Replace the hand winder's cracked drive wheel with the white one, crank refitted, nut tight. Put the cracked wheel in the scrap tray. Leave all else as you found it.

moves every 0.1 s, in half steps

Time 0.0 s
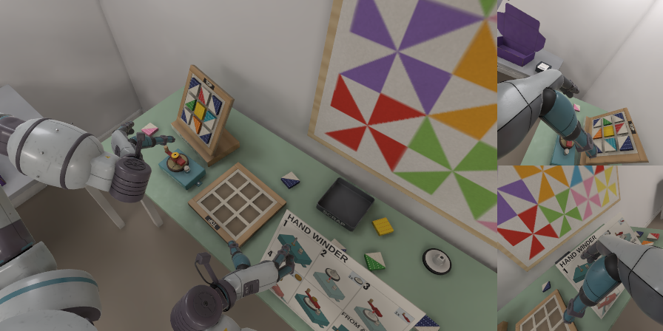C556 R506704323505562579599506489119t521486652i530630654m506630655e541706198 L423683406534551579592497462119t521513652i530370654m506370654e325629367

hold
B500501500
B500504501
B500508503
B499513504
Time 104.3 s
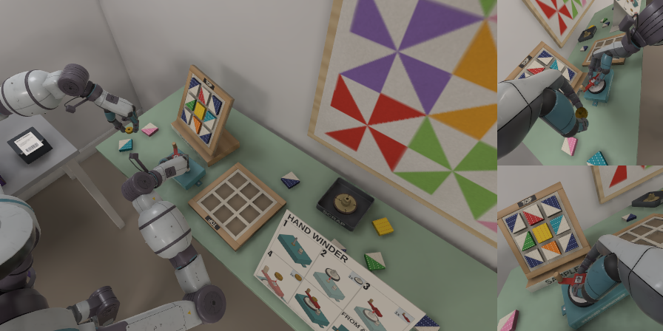C556 R426758437483561577598502519014t522534653i523581655m509556578e459781305 L382732455500600500400500500012t522465653i524421654m509444578e248706442

R500500500500500500500
hold
hold
hold
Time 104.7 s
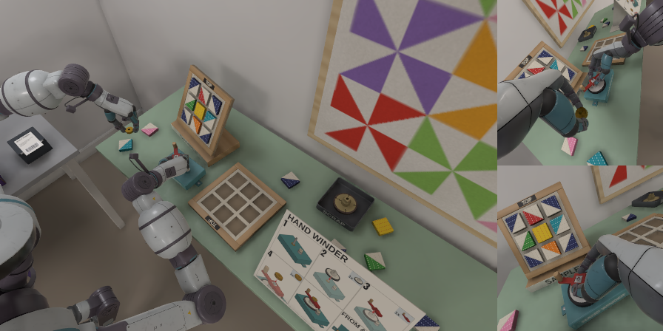C556 R426758437483561577598502519014t523534653i523581655m509556578e459781305 L382732455500600500400500500012t522465653i524421654m509444578e248706442

hold
hold
R499498498t501513497i502487497
Rt501506499i501494499
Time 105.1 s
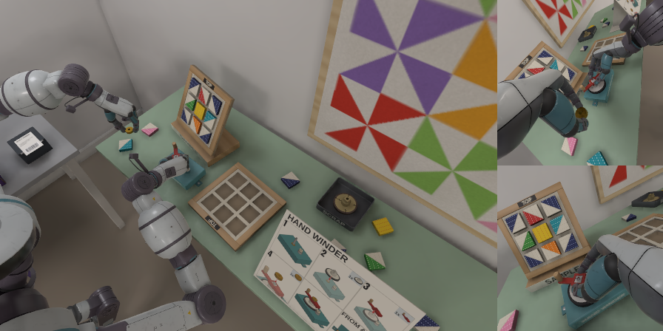C556 R426758437483561577598502519014t522534653i523581655m509556578e459781305 L382732455500600500400500500012t522465653i524421654m509444578e248706442

R501498498t500499500i500500499
R501496496i500500499 L501500496
R503488489t500499500i500501500 L503500482500494500500
R506478477 L508500464500484500500
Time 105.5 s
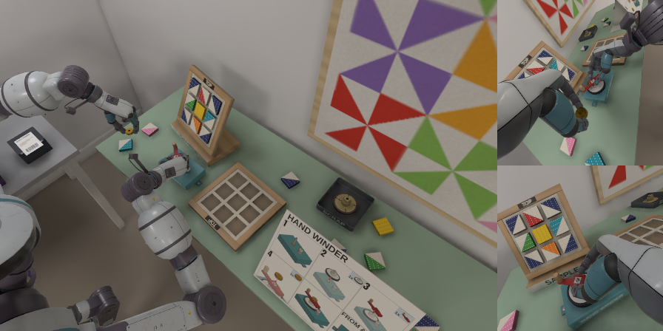C556 R426757436483561577598502519016t522533653i523583655m509556578e460781304 L382732453500600500400500496012t522465653i524421654m509444578e248706442

R512460457t500498500i500502500 L533500444500468500500
R525446438500496500500t500494500i499506500m500499506e533482465 L563504437500454500500
R549446427501486502500t500492500i499508500m500498509e554476429 L598510464500448500500
R573456424502478501500t499494500m500499510e563474396 L621518499500450500500
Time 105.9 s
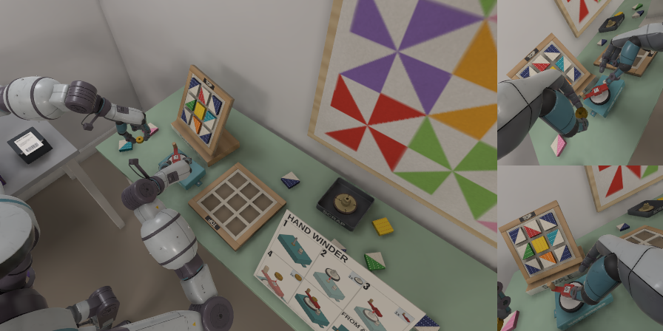C556 R433746422479561576597502525025t522526653i522589655m509554585e466778296 L397734444500600499407499464012t522465653i524421654m509444578e256695446

R585466428502474501500m500500507e561474375 L626528502500450500500
R585470435502470501500m500500505e553472371 L617536486501446498500e644394528
R587470434504468501500m500500503e547468365 L595546476503452497500e635422520
R592470431504468501500m500500502e541460360 L570558477501462498500e617452515
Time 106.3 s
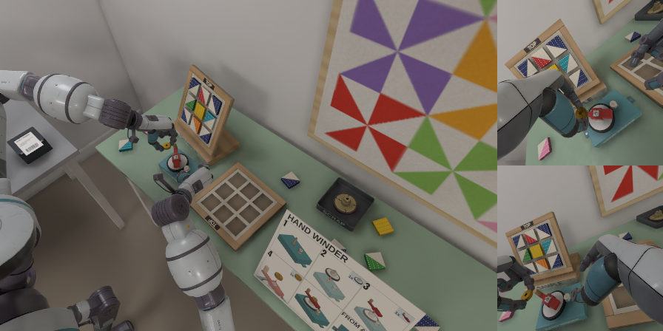C556 R450740408463559572589502545028t521525653i522591655m509554592e478772270 L419742441499600499425499434012t522465653i524421654m509444578e285672452

R590470431504468501500 L542556485501476498500e578482510
R583472437504470501500 L517546495
R563478452502476501500 L502528499502498499500
R541484469502484501500 L498510501
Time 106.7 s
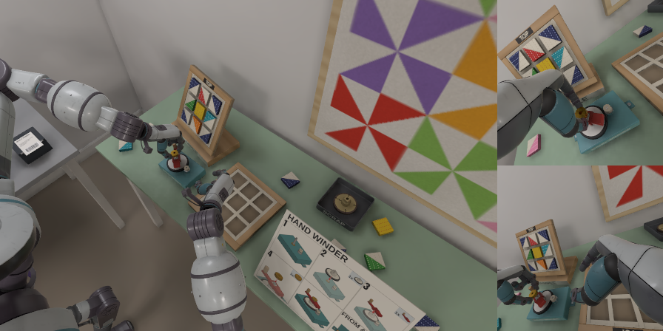C556 R464734396450558565579501561028t521524653i522591655m509554592e483763247 L423750440500600500430500429012t522465653i524421654m509444578e295670453

R523492485
R511498495
hold
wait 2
L500502500
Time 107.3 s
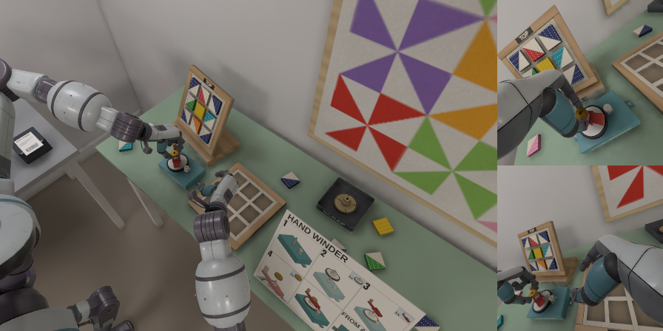C556 R466734395449557564578501562028t521524653i522591655m509554592e483762244 L423751440500600500430500429012t522465653i524421654m509444578e296670453

L501506502
L501510502
L501512502
L500510500
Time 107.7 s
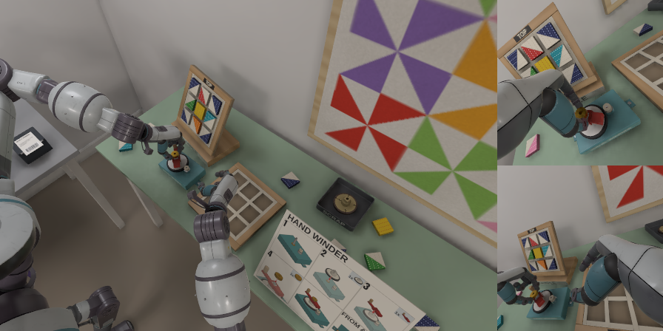C556 R466734395449557564578501562028t521525653i522591655m509554592e483762244 L423753440500600500430500429012t522465653i524421654m509444578e296671454

hold
L500502500
hold
hold
L500502500500516500500t502486496i502513496
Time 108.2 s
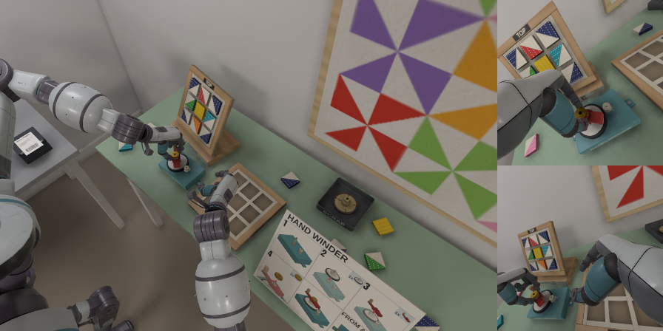C556 R466734395449557564578501562028t521524653i522591655m509554592e483762244 L423753440500600500430500429012t522465653i524421654m509444578e296671454

L500502500500534500500t502484496i502515496
L500502500500550500500e465500494
L500502500498562501500e468472484
L502502499498568501500e477454480
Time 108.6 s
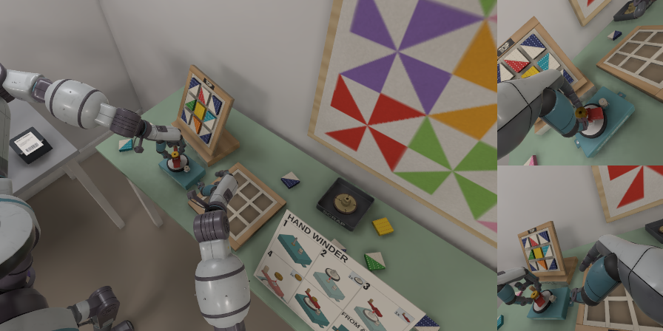C556 R466733395449557564578500562028t521524653i522591655m509554592e483762244 L423753440499600500410500456011t523464652i523421655m509444578e290670452

L502502499500566500500
L501502502499562498500
L501502502498558499500
L502502499498558499500
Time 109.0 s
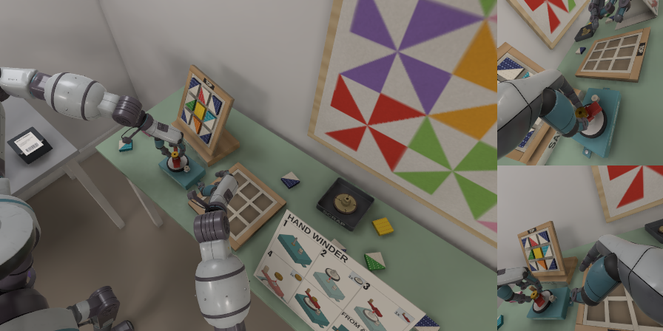C556 R466734395449557564578501562028t521524653i522591655m509554592e483762244 L423753440500600501400500500011t523464653i523421655m509444578e288669451

L502502499498560501500
L502502499498562501500
L501502498498564501500
L501502498498568501500
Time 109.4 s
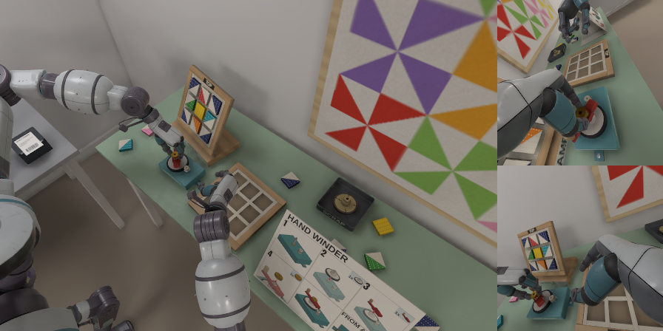C556 R466734395449557564578501562028t521524653i522591655m509554592e483762244 L424753440501600501410500544012t523464653i523421655m509444578e291677455

L501502498499578502500
L501502498499588502500
L501502498499598502500
L501502496501606502500
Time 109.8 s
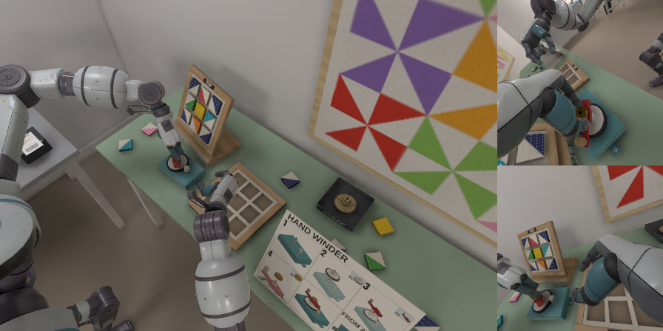C556 R466734395449557564578501562028t521524653i522591655m509554592e483762244 L424753440502600500453501588012t523464653i523421655m509444578e305681458

L501502496501610504500
L499502496501612504500
L499502496502612506500
L499502496504612505500
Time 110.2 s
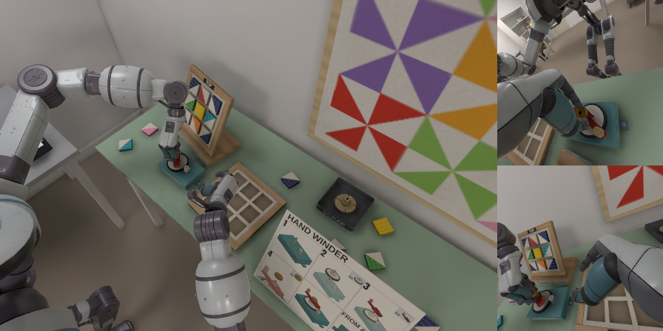C556 R467734395449557564578501562028t521524653i522591655m509554592e483762244 L424753439502600499531500595012t523465653i523421655m509444578e327681457

L497502497504612505500
L498502499503612503500e575496484
L498502499505612503500
L496502499505606503500t500488497i502512497
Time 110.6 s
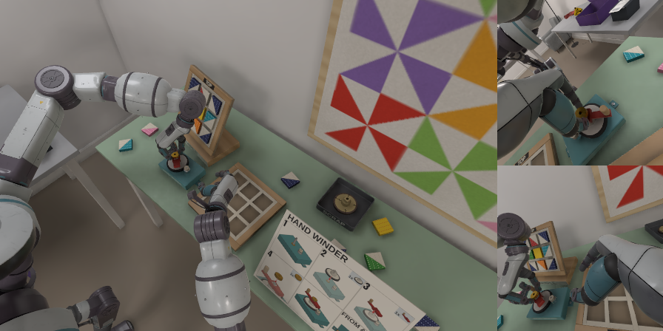C556 R467734395449557564578501562028t521525653i522591655m509554592e483762244 L423753439502600498590499543012t523465653i523421655m509444578e342680454

L498502499505582503500t500496499i501504499
L498502501505554503500t499500500i500499500
L498502501505526503500t499500500
L498502501502504501500t499500500i499499500
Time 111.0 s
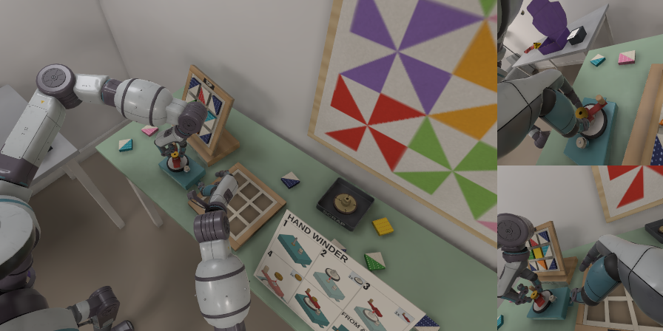C556 R466734395449557564578501562028t521524653i522591655m509554592e483762244 L423753439501600499600499501015t524467653i523420655m509444578e344677452

L500498500502480501500t500500499i500499500
L500496500501456502500t500502500i500497500e499508502
L502494501500424500500t500503500i500497500
L501496502500400500500t500503500
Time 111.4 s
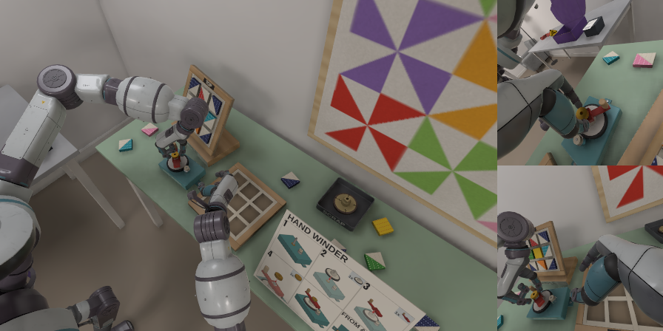C556 R467734394449557564578501562028t521524653i522591655m509554592e483762244 L423753439500600500595500532018t523469653i523417655m509444578e344679453

L501496504500388500500t500501500m500500501
L501496502498386499500t499500500i499498500m500501506
L501496502498386499500t499499500m500500507e416514519
L499496502498386499500m500500507
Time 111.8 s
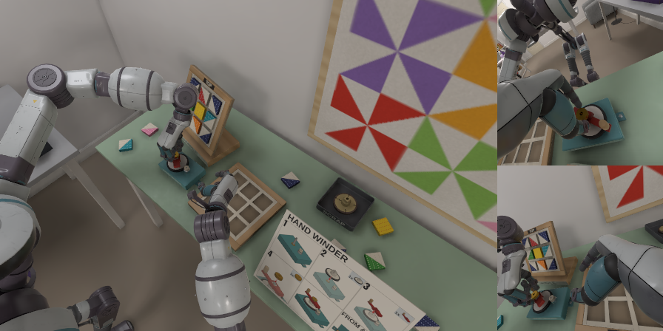C556 R467734395449557564578501562028t521524653i522591655m509554592e483762244 L424752439499600501542499591020t522470653i523415655m509445583e332680456

L499496504497386497500i500499500m499499505
L499496504499386496500t499500500
L499498502499386496500m500500503
L498498501499390496500m500500503
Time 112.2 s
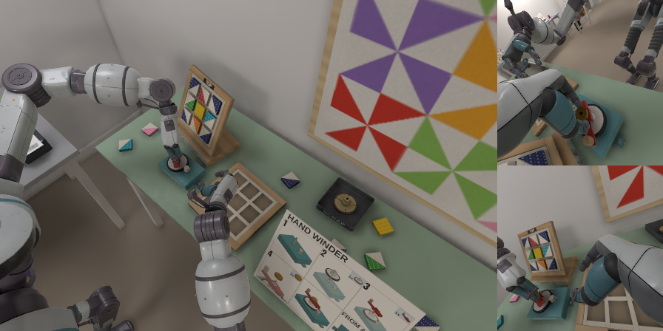C556 R466734395449557564578501562028t521524653i522591655m509554592e483762244 L424752440498600501461498592020t522470653i523414655m508444588e310680457

L498498501498402494500
L498498501498412494500m500500502
L498498501499418496500e431486485
L500498500501428496500m500501502
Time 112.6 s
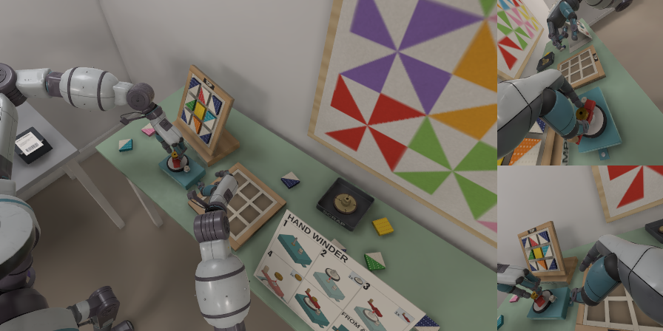C556 R466734395449557564578501562028t521524653i522591655m509554592e483762244 L423752440499600499412499548020t521470653i523414655m509445591e293677455

L499498498501436498500
L499498498501440498500
L500498500501442498500
L498498501501442498500
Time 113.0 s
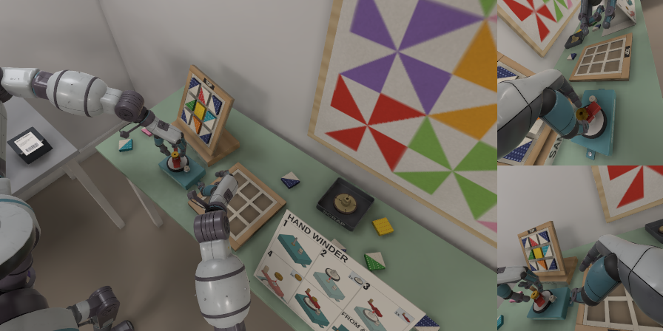C556 R466734395449557564578501562028t521524653i522591655m509554592e483762244 L423752440500600499400500505020t521470653i523414655m509446593e288669451

L498500499502442499500e502466487
L499500498502444501500e506496500
L500500500502440499500e512526511
L501498502502430499500e520538519
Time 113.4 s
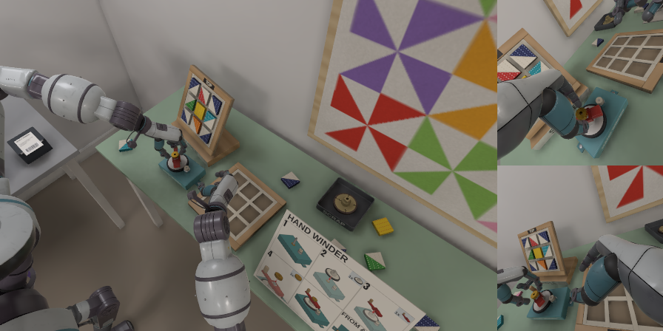C556 R467733395449557564578501562028t521524653i522591655m509554592e483762244 L423752440500600499407499464020t521470653i523414655m509446593e289667451

L500500500502422499500e541524517
L502500499502416499500
L501500498502408501500e593458497
L501498498502408501500t500498500i500503500
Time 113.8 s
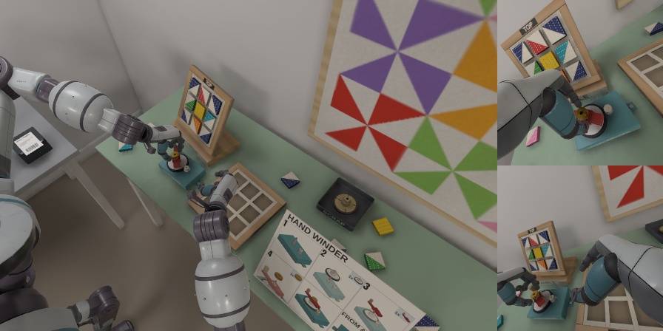C556 R466734395449557564578501562028t521524653i522591655m509554592e483762244 L423752440501600498445499417020t521470653i523414655m509446593e301667453

L501502498504424501500t500496500i500505500
L502502499503446503500i501505500
L500500500503472503500t500496500i501504500
L500498500502490501500i500501500
